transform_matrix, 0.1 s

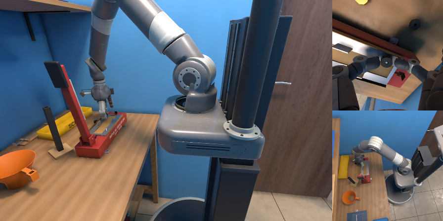R 532 -253 78, 0 0 -100, 34 -94 0, 28, tips 0 -27 157, 30 116 164, 0 24 159, -30 116 164. Base. Camera 85 561 511, 11 -90 -43, -99 -12 -1
matrix: 0.939 0.344 -0.001 0.532 0.344 -0.939 0.002 -0.253 0.000 -0.003 -1.000 0.078; gripper: 0.028; thumb: 0.000 -0.027 0.157; index: 0.030 0.116 0.164; middle: 0.000 0.024 0.159; ring: -0.030 0.116 0.164
base: 0.000 0.000 0.000

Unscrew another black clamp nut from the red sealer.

matrix: 0.994 -0.112 0.000 0.531 -0.112 -0.994 0.003 -0.253 0.000 -0.003 -1.000 0.078; gripper: 0.026; thumb: 0.000 -0.025 0.158; index: 0.030 0.123 0.158; middle: 0.000 0.023 0.159; ring: -0.030 0.124 0.158
